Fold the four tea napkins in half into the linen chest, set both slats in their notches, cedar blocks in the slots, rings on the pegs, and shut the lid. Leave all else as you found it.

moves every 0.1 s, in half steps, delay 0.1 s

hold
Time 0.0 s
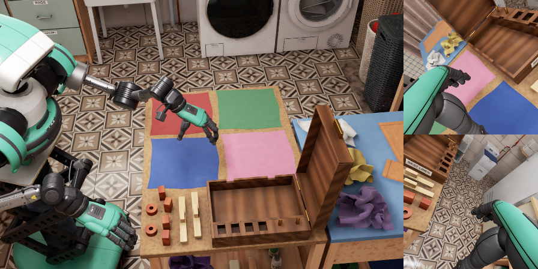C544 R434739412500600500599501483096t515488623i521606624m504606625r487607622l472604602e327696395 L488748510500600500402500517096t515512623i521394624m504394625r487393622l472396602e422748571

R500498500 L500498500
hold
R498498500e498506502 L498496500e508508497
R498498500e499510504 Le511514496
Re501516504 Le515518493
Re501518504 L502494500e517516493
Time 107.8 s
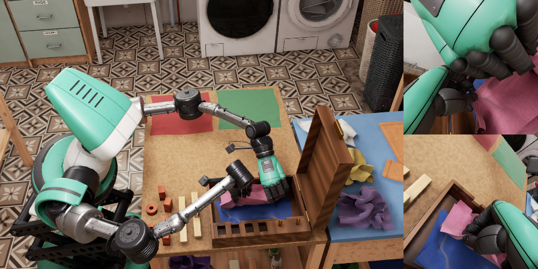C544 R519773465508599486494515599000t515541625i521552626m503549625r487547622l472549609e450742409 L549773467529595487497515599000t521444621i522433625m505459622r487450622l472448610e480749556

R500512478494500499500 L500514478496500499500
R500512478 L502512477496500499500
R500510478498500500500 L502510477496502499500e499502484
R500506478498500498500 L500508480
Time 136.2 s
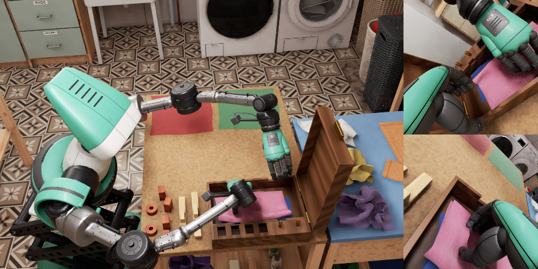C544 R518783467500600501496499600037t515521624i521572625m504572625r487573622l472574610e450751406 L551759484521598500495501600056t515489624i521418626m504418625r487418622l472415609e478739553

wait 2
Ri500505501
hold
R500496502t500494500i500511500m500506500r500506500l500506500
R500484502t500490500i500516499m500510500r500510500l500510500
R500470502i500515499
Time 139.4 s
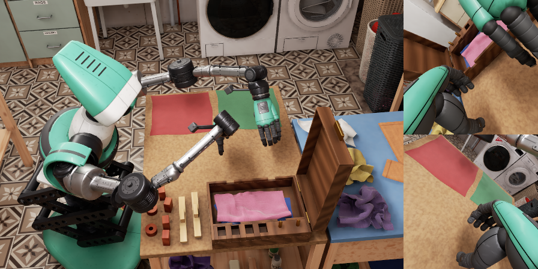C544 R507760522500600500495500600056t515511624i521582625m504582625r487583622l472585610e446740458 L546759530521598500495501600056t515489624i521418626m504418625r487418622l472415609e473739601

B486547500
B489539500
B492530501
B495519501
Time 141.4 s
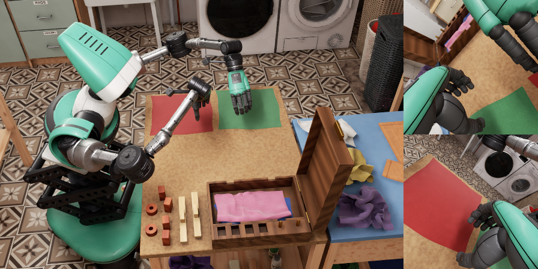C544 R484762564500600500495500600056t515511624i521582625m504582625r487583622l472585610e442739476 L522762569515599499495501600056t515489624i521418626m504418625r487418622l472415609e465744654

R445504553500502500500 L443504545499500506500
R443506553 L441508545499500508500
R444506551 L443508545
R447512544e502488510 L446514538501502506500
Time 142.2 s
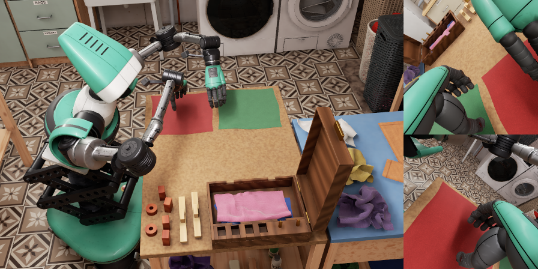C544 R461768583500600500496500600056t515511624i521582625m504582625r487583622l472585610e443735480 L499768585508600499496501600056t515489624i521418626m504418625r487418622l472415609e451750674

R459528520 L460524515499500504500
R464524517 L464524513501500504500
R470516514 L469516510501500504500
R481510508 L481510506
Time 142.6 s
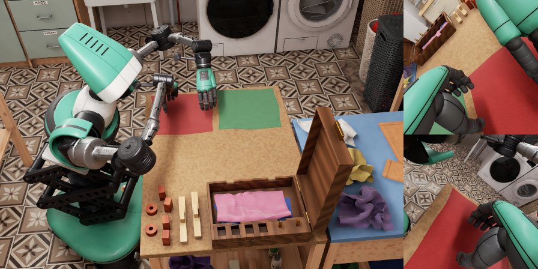C544 R453774587500600500496500600056t515511624i521582625m504582625r487583622l472585610e443735480 L490774588505600499496501600056t515489624i521418626m504418625r487418622l472415609e446752679

hold
L500500500
R500500500
hold
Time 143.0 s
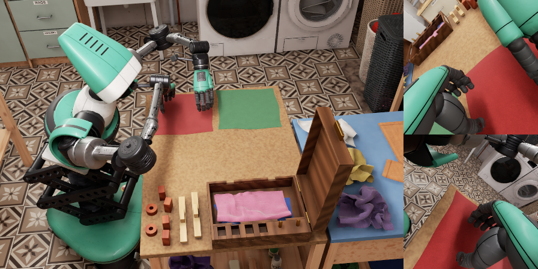C544 R451775587500600500496500600056t515511624i521582625m504582625r487583622l472585610e443735481 L489775589504600499496501600056t515489624i521418626m504418625r487418622l472415609e445753680

hold
L500498498
L499500496
hold
hold
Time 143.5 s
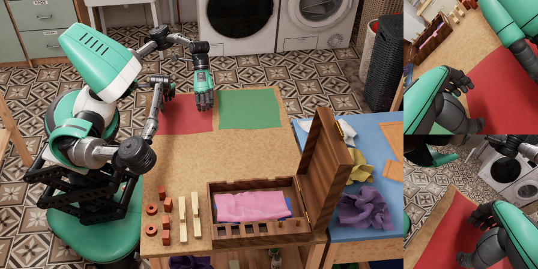C544 R451775587500600500496500600056t515511624i521582625m504582625r487583622l472585610e443735481 L489775588504600499496501600056t515489624i521418626m504418625r487418622l472415609e446753679

L498498500
hold
R500504500 L498502502
R498512500 L499510504
R498518500 L499518504
R498522500 L499524504
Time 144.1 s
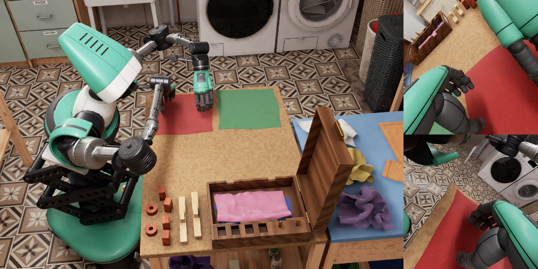C544 R451776587500600500496500600056t515511624i521582625m504582625r487583622l472585610e443735481 L489776589504600499496501600056t515489624i521418626m504418625r487418622l472415609e445753680

R498526500 L497526507
R498528502 L497526509
R498526502 L497524507
R498522500e500502498 L499522504
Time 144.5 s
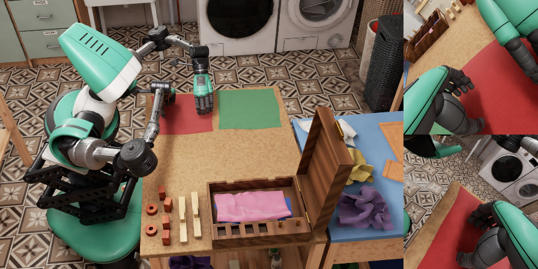C544 R451782588500600500496500600056t515511624i521582625m504582625r487583622l472585610e444737480 L488782590504600499496501600056t515489624i521418626m504418625r487418622l472415609e443755681

R498514500 L499514504
hold
hold
hold
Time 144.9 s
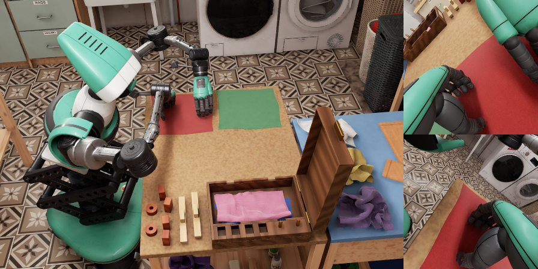C544 R451784588500600500496500600056t515511624i521582625m504582625r487583622l472585610e444738480 L488784591504600499496501600056t515489624i521418626m504418625r487418622l472415609e442755682

hold
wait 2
R500498498 L500500500
hold
hold
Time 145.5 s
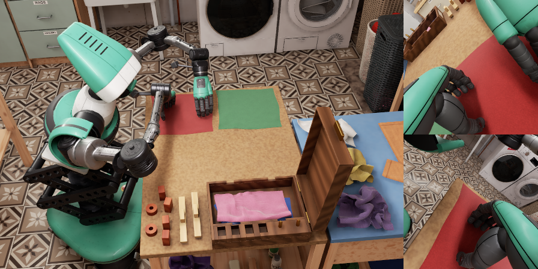C544 R451784588500600500496500600056t515511624i521582625m504582625r487583622l472585610e444738480 L488784591504600499496501600056t515489624i521418626m504418625r487418622l472415609e442755682

hold
R500502500 L500502500
R500504500
hold
L500502500
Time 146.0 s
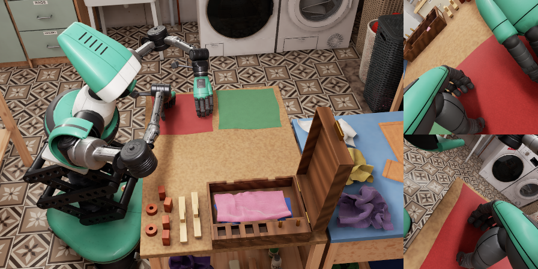C544 R451785588500600500496500600056t515511624i521582625m504582625r487583622l472585610e444738480 L488785591504600499496501600056t515489624i521418626m504418625r487418622l472415609e442755682

hold
hold
R500502500
Li500499499
R500502500
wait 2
Rt500505500i500495500m500495500r500495500l500497500 L500502500498500500500t500495500i500505500m500505500r500505500l500506500
R500502500502500500500 Li500505501
Ri500495500r500495500l500497500 Li500505501m500505500r500505500l500505500
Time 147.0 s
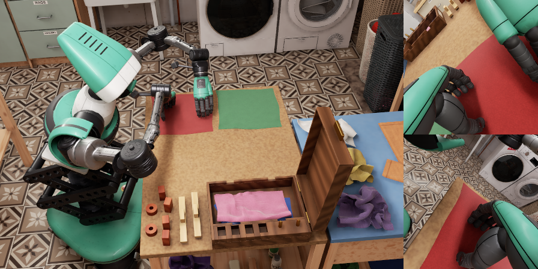C544 R451785588500600500496500600055t515512624i521581625m504582625r487582622l472584610e444738480 L488785591504600499496501600055t515489624i521418625m504419625r487419622l472417609e442755682

Rt500505500i500495500m500495500r500495500l500497500 L500502500498500500500t501495500i500505500m500505500r500505500l500506500
Ri500496500m500495500r500495500l500497500 Lt501495500i500505500m500505500r500505500l500506500
Rt500505500i500496500r500495500l500497500 Li500505500m500505500r500506500l500505500
Ri500496500m500496500r500495500l500497500 Lt500495500i500505500m500505500r500506500l500505500
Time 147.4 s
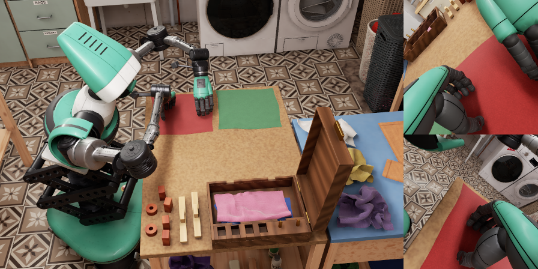C544 R451785587500600501496499600046t515513624i521574625m504574625r487574622l472579610e444738480 L488785591503600498496502600044t515486624i521426625m504427625r487427622l472426609e442756683

R500504500t500506500i500496500m500496500r500495500l500497500 L500504498498500498500t500495500i500505500m500505500r500506500l500505500
R500504500502500502500i500496500m500496500r500495500l500497500 Lt500494500i500506500m500505500r500506500l500505500
Rt500506500i500496500m500496500r500495500l500497500 L500504500498500500500i500505500m500505500r500506500l500505500
Rt501502500i500496500m500496500r500495500l500497500 Lt501493500i500505500m500505500r500506500l500505500
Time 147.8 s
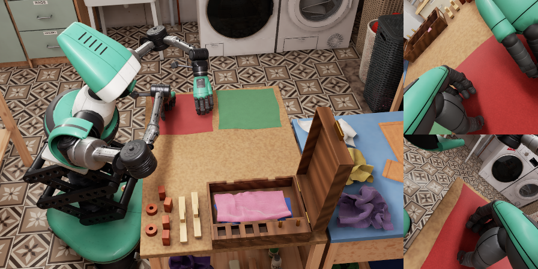C544 R450785587500600501496499600041t514513624i521570625m504570625r487568622l472576610e444738480 L488784591504600498496502600039t514485624i521431625m504432625r487433622l472432609e441756683

R502504502504500499500i500496500m500496500r500495500l500496500 L500504500496500501500t501493500i500506500m500505500r500506500l500505500
Ri500496500m500496500r500495500l500496500 Lt501492500i500506500m500505500r500506500l500505500
R500504500i500496500m500496500r500495500l500496500 Lt501491500i500506500m500505500r500506500l500505500
Ri500496500m500496500r500495500l500495500 Lt501490500i500506500m500505500r500506500l500505500
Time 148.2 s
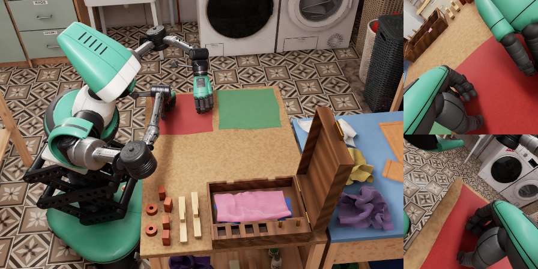C544 R451785588500600502496498600036t515512625i521564625m504564625r487561622l472571610e444739479 L488784591504600497496503600030t514484625i521439626m504439625r487442622l472439609e441756683

Ri500496500m500496500r500494500l500495500 L502504498496500501500t501489500i500506500m500505500r500506500l500505500
R502504500504500501500i500496500m500495500r500494500l500494500 Lt501488499i500506500m500505500r500506499l500505500
Ri500496500m500495500r500494500l500494500 Lt501486499i500506500m500505500r500506499l500505500
Ri500496500m500495500r500494500l500494500 Lt501486499i500506499m500505500l500505500
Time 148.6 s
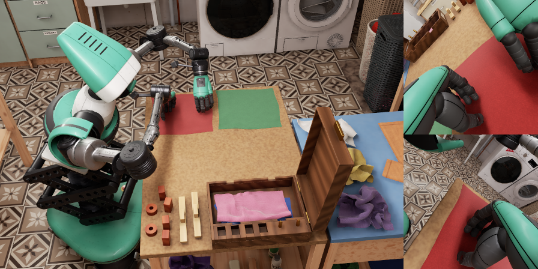C544 R451785588500600502496498600032t514512624i521560625m504559625r487555622l472565610e444739479 L488784591504600496496504600021t514481626i521445626m504445625r487449622l472444609e441756683

Ri500495500m500495500r500494500l500494500 L500506498496500501500t501487499i500507498m500505500l500505500
Ri500495500m500495500l500494499 Lt501487499m500505500
Ri500495500m500495500l500494499 Lt501487499m500504500
Ri500495500m500495500l500494500 Lt501486499
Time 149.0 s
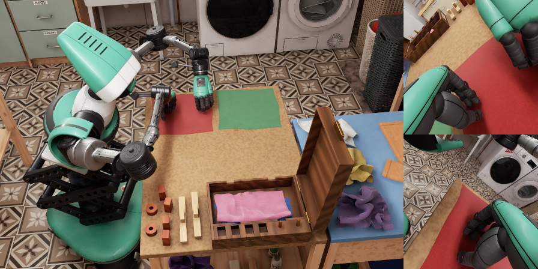C544 R451785588500600503496497600026t515513625i521554625m504553625r487548622l472557609e444739479 L488784591504600495495505600007t514474626i521453624m504451626r487453621l472450609e440756683

Ri500495499m500495500l500495500 Lt501486498
Rt501514499m500499499l501496500 Lt501485498
Rt502528495i499491496m500496497 Lt501487498
Rt500512499i500501500m500499500 Lt501489499i500497501
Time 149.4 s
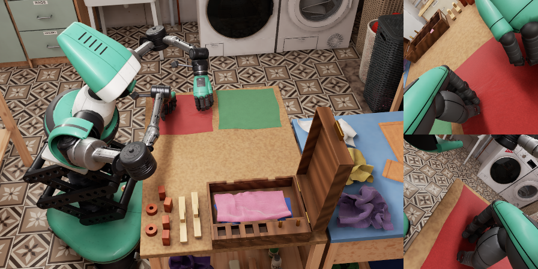C544 R451785587500600503496497600019t515513625i521548625m504547625r487547622l472550609e444739479 L488784591504600495496505600000t514465626i521453624m504454626r487453621l472451609e440756683

Rt501517497i499495498m500496499 Lt501489499
Rt499498502i500505502m500501502 Lt502480493i499505498m500504498
R500502500502500500500t500505500i500502500m500501500 Lt504467487i498515494m501507496
Rt501516496i499495498m501497499 Lt505461481i497519491m501509494
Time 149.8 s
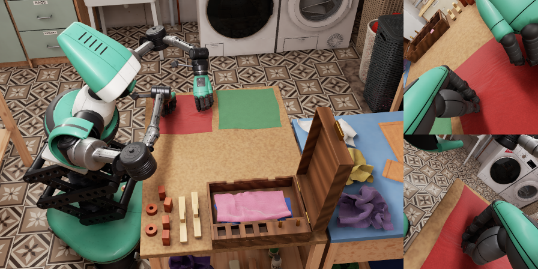C544 R451785588500600503496497600000t515532623i521545624m504545624r487547622l473549609e444740479 L488784591504600495495505600000t514461626i521451625m504453626r487453621l472451609e440756684

Rt503527489i499487494m501493496 Lt505464482
Rt503527488i499486493m501493496
Rt504525489i499484493 Lm500509495
hold
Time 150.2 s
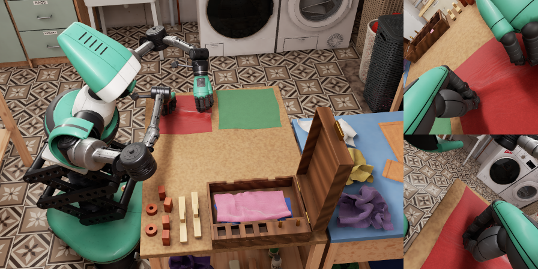C544 R451785588500600504496496600000t515539622i520547624m506544624r487547622l473549609e444740478 L488784591504600495496505600000t514456625i522452625m505453625r487453621l472451609e440756684

hold
Rt503525488i497484492
Ri497484492
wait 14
R500492500498500500500 L499496496502502500500
R500486500496500501500 L499488496506500499500
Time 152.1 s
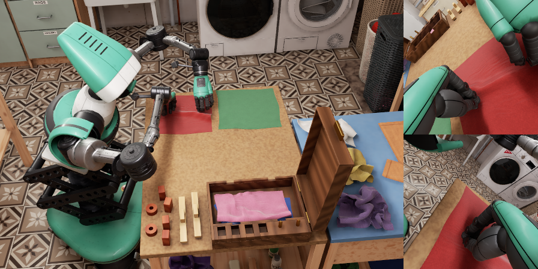C544 R451785588500600504496496600000t516540622i522546624m507543624r487547622l473549609e444740478 L488784591504600495496505600000t514456625i522452625m505453626r487453621l472451609e440756684

R500482500494500499500 L500482498506500499500
R500482500494500499500 L500482500506500501500i496518491
R500488500 L498488500
Ri498487493m498499497r500504500l500504500 Lt501501499i499498500m499497499r500496500l500497500
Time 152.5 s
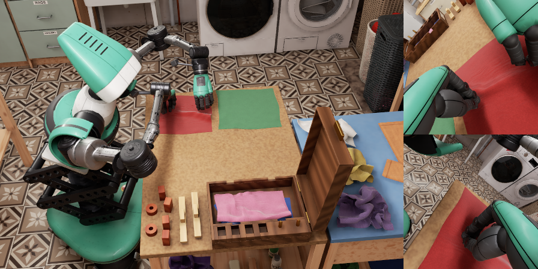C544 R451782587500600500496500600000t516540622i522546624m507543624r487547622l473549609e444737480 L488782591504600499496501600000t514456625i522452625m505453626r487453621l472451609e442755682

Lt500502499i499497500m498496500l500496500
L500500500i500498500
R498498500t503516493i500488494m500499499 Lt500493497i500503499m499500500
Rt502506498i501493497m500501501 Lt501495499i500503500
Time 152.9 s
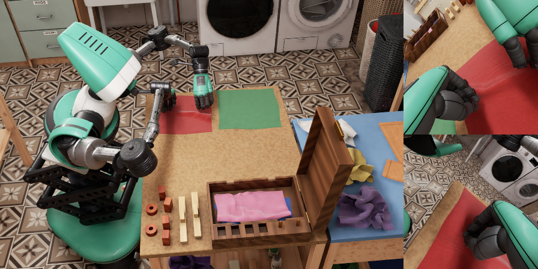C544 R451782587500600500496500600000t515542621i519550625m504546623r487551622l473553609e444737480 L488781591503600500496501600000t514459624i522448625m504449625r487449621l472447609e443755682

Rt500497500i501498499m499503501 Lt501495499
Rt499494501i500500501m499503502 L500502500t501496499
Lt501497499i499502499
Rt500497501m500501501 Lt501498499i499501499m501501500
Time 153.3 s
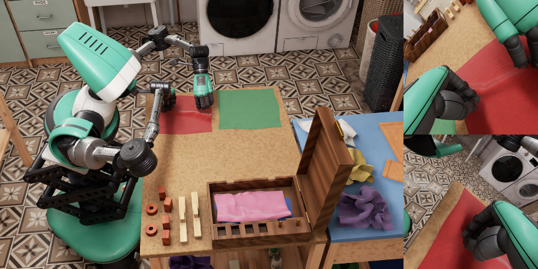C544 R451781588500600500496500600000t515538622i521550625m504549625r487551622l473553609e444737480 L488781591503600500496501600000t514457624i522449626m503449625r487449621l472447609e443755682

Rt501510497i499494498m501497499 Lt501497499
Rt500500501i500501500m500501500 Lt501496498i500502499m501501499
Rt500499502 Lt501495498
R500500500t500493502i500512501m500513501r500511500l500510500 Lt501498499i500501500m500499500r500498501l500498500
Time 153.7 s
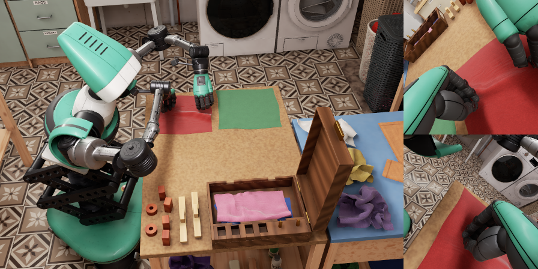C544 R451781588500600500496500600000t514538623i521550625m504549625r487551622l473553609e444737480 L488781591503600500496501600000t514457624i522449625m504449625r487449621l472447609e443755682

Rt501489501i500517501m500513500r500517501l500513500 L500498498t500510501i501490501m500493500r500491501l497489501
Rt501486500i500519500m500516500r500518500l500517500 L499498496t500523501i500478501m500481502r500480501l499479501
Rt500484500i500518499m500515500r500516499l500514501 L499498496t500525501i500477500m500479501r500477500l500482500
R500498500t500483500i500517499m500516500r500517499l500515500 L499498496i499485499m500486499r500484499l501488499
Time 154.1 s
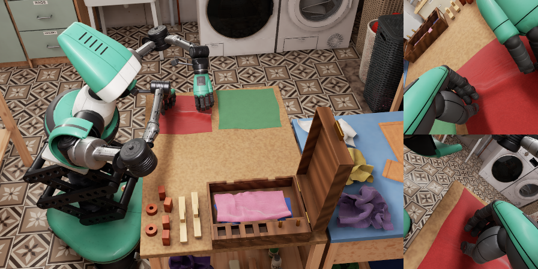C544 R451781588500600500496500600022t515528624i521566626m504563625r487567623l473566609e444737480 L488781591503600500496501600012t514467625i523439627m504441626r487439622l470436610e443755682

Ri500512500m500515500r500511500l501511500 Lt501507500m500491499l502492499
Rt500493500r500507500l500508499 L499496496i499498499
R498498500l500506500 L499496496
L499496496
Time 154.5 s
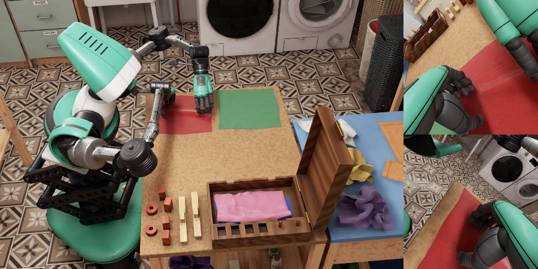C544 R451781588500600500496500600057t515511624i521583625m504582625r487583622l473583609e444737480 L488781590503600500496501600044t515483625i521424625m504424626r487423621l473421609e444755681

R500498500 L499498496
R500498500 L499498496
L501498496
L501496496
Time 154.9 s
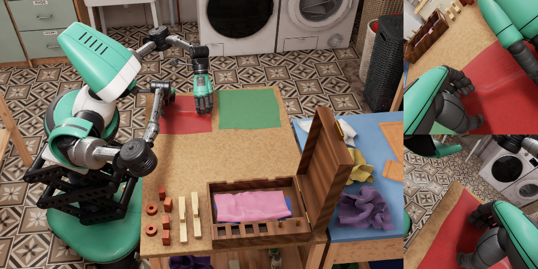C544 R451781588500600500496500600058t515510624i521583626m504583625r487584622l473586610e444737480 L488780589503600500496501600045t515484625i521424625m504424626r487423621l473421609e444754681

R500498500 L499496496
L499498496
L499498496
R498498500 L499498496
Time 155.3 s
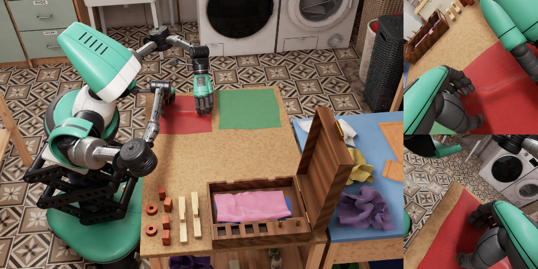C544 R451781588500600500496500600058t515510624i521583626m504583625r487584622l473586610e444737480 L488780588503600500496501600045t515484625i521424625m504424626r487423621l473421609e445754680

hold
L500498498
hold
hold
hold
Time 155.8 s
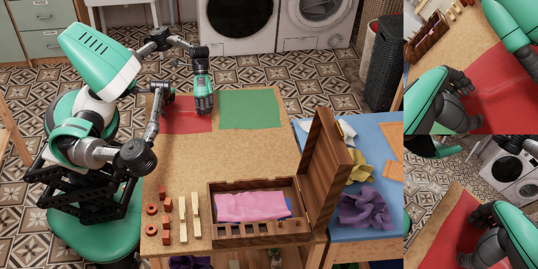C544 R451781588500600500496500600058t515510624i521583626m504583625r487584622l473586610e444737480 L488780588503600500496501600045t515484625i521424625m504424626r487423621l473421609e445754680

R500502500 L498502500t500496499m500501499r500502500l500503500
R500506500 L498508498t501491499i500502500m500502499
R500510500 L498512498t500497500i500500501m500501500l500502500
R500512500 L500514498500500502500t500495499i500502500m500502500
R500512500 L500514498t500503500m500501500
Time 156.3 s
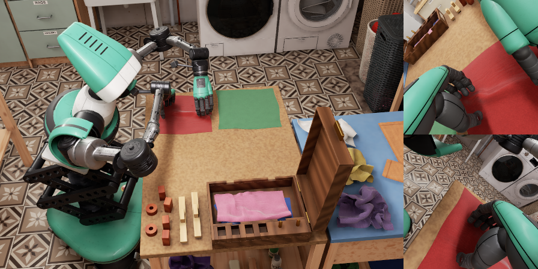C544 R451783588500600500496500600058t515510624i521583626m504583625r487584622l473586610e444738480 L488782587503600500496500600037t515478624i521424626m504425625r487425621l473423609e445755680

R498512500e500500498 L498514498t500503500
R498510500e500496500 L498512498498500500500e494494503
R500508500 L498510498e496496503
R500504500
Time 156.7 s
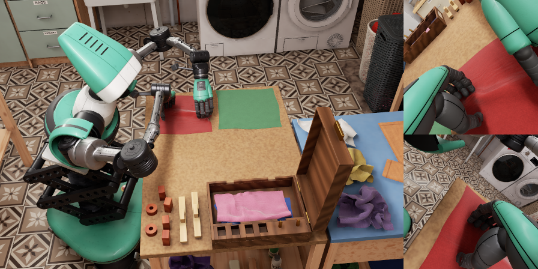C544 R451785588500600500496500600058t515510624i521583626m504583625r487584622l473586610e444738480 L488785587502600499496501600039t515480624i521426625m504426625r487425621l473423609e445755680

hold
L500502500500500502500
hold
hold
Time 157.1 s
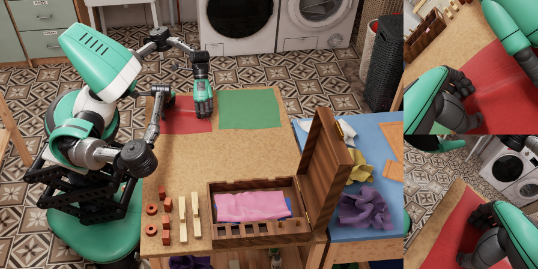C544 R451785588500600500496500600058t515510624i521583625m504583625r487584622l473586610e444738480 L488785587502600499496501600039t515480624i521426625m504426625r487425621l473423609e445755680

Rt500504500i500497500m500498500r500497500l500499500 Lt500498500i500502500m500502500r500502500l500502500
Rt500506500i500495500m500495500r500495500l500497500 Lt500496500i500504500m500504500r500505500l500505500
Rt500506500r500495500 Lm500504500
Rt500505500i500495500m500495500r500495500l500497499 Lt500496500i500504500m500504500r500505500l500505500
Ri500495500m500495500r500495500l500497499 Lt501495500i500504500m500504500r500505500l500505500
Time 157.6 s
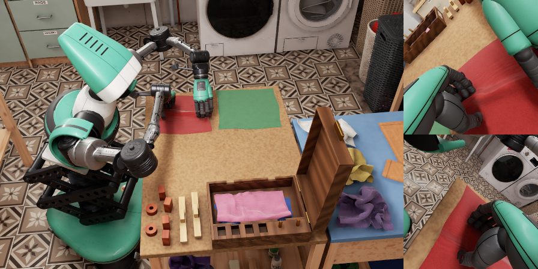C544 R451785588500600500496500600049t515515624i521580626m504578625r487578622l473583610e444738480 L488785587502600499496501600034t514479624i521429625m504431625r487430621l473428609e445755680

R500502500t500504500i500495500m500495500r500495500l500496500 Li500504500m500504500l500505500
Rt500504500i500495500m500495500r500495500l500495500 Lt501494500i500504500m500504500r500505500l500505500
Rt500504500i500495500m500495500r500495500l500494500 Lt501494500i500504500m500504500r500505500l500505500
Rt500504500i500494500m500495500r500495500 Lt501493499i500504500m500504500r500505500l500505500
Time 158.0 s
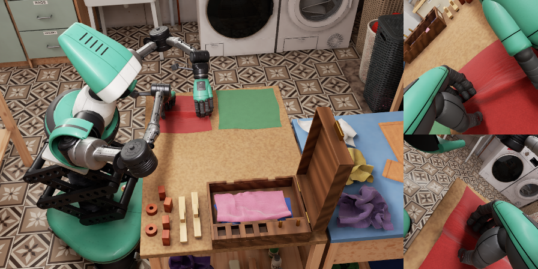C544 R451785588500600500496500600042t515518624i521578626m504572625r487571622l473576609e444738480 L488784587502600499496501600028t514478625i521434625m504436625r487436621l473435609e445755680

Rt500505500m500495500r500495500l500495500 Lt501492499i500504500m500505500r500505500l500505500
Rt500505500i500493499m500495500r500495500l500495500 Lt500493499i500504500m500505500r500505500l500505500
Rt500505500m500495500r500495500l500495500 Li500505500m500505500r500505500l500505500
Rt500506500i500494500m500495500r500495500l500495500 Lt500495500i500505500m500505500r500505500l500505500
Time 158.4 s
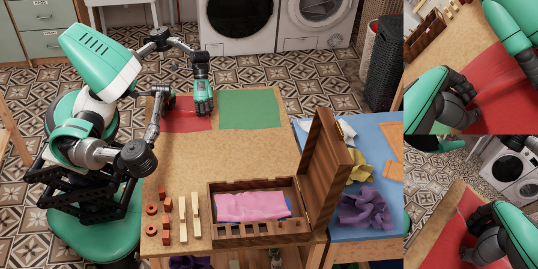C544 R451785588500600500496500600033t515522625i521573625m504566625r487566622l473571609e444738480 L488784587502600499496501600017t515471624i521438626m504441625r487441622l472441609e445755680

Rt500506500i500496500m500495500r500494500l500495500 L500504502i500506500m500505500r500505500l500505500
Rt500506500i500496500m500495500r500494500l500495500 Lt500496501i500506500m500505500r500506500l500505500
Rt500508499i500495500m500495500r500494500l500495500 Lt500496500i500507499m500505500r501506500l500506500
Rt500503499i500495500m500495500r500494500l500495500 Lt500495500i500507499m500505500r501506500
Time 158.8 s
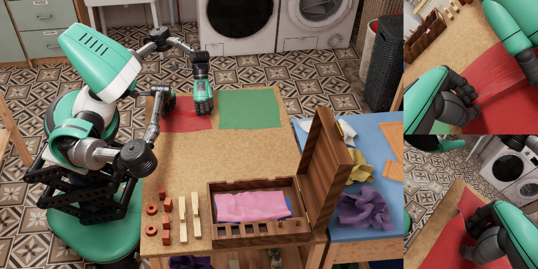C544 R451785587500600500496500600025t515523625i521567625m504560625r487559622l473565609e444738480 L488784586502600499496501600007t515467625i521443626m504446626r487447622l472447609e445755680

Ri500495500m500495500r500494500l500495500 Lt500493499i500505499m500506499r500505500
Ri500495500m500495500r500494500l500495500 Li500503499
Ri500495500m500495500r500494500l500495500 Lt500494500
Ri500494500m500495500r500495500l500495500 Lt500495500
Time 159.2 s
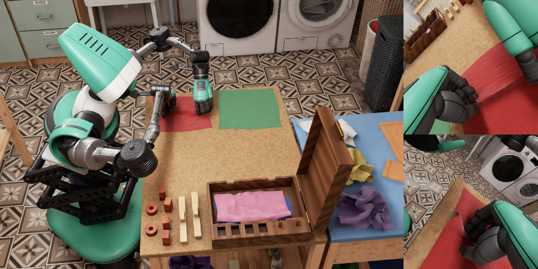C544 R451785588500600500496500600018t515525624i521562626m504554626r487551622l472558609e444738480 L488784587502600499496502600000t515462624i521443627m504451626r487453622l472451609e445755680

Ri500493500m500494500l500495500 Lt500494500
Ri500492499l500495500 Lt500492499
Ri500491499m500496499l500495500 Lt500495498i500505499
Ri499491499 Lt501490497i499508498m500505498
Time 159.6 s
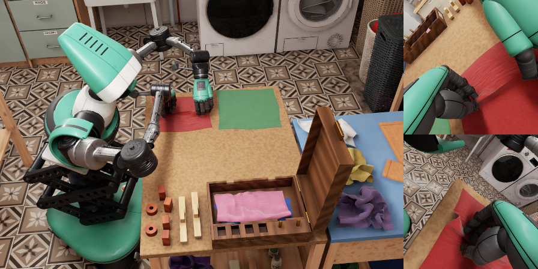C544 R451785588500600500496500600011t515526624i522556626m504548626r487547622l472551609e444738481 L488784587502600499496501600000t515460626i522443627m504449626r487453622l472451609e445755680

Rt501505500i499496499 Lt501488496i499509497
Rt501510499i499494497m501498499
Rt500507500i500493498m501500500 Lm501505498
Rt500506500
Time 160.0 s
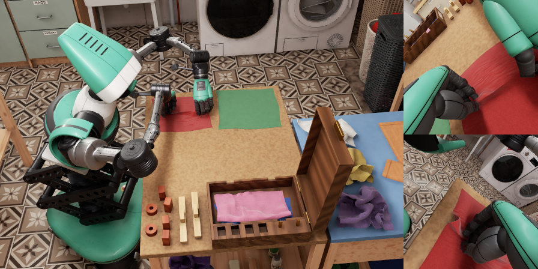C544 R451785588500600500496500600002t515532624i521550625m504547625r487547622l472549609e444738480 L488784587502600499496501600000t515460625i521444626m503450626r487453622l472451609e445755680

Rt500506500
Rt500508500
Rt500506499
Rt500511497i499495498m500497499
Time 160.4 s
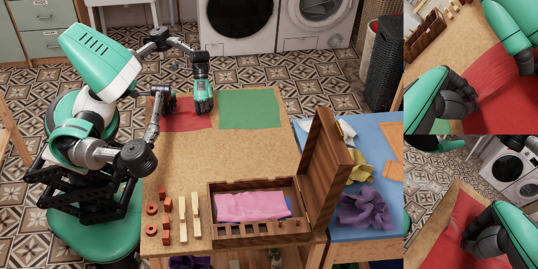C544 R451785588500600500496500600000t515533626i521548625m504548626r487547622l472549609e444738480 L488784587502600499496501600000t515460625i521444626m504450626r487453622l472451609e445755680

Rt501513496i499494498
Rm500496498
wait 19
R500502500t501517495i499492497m500495498 L500504502t502483494i499510496m501506497
Rt502521493i499490496m501494497 L500502502t502480492i499512495m501507496
R500500500 L500500502t502479492
R500500500t502521492
R500500500 L500498500
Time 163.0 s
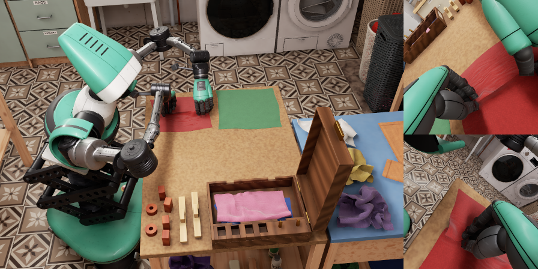C544 R451784588500600500496500600000t515535625i521546624m505547626r487547622l472549609e444738480 L488784587502600499496501600000t515459625i521445626m504450626r487453622l472451609e445755680

R500500500 L500498500
R500500500 L500498500
R498500500 L500496500
R498498500 L500494500
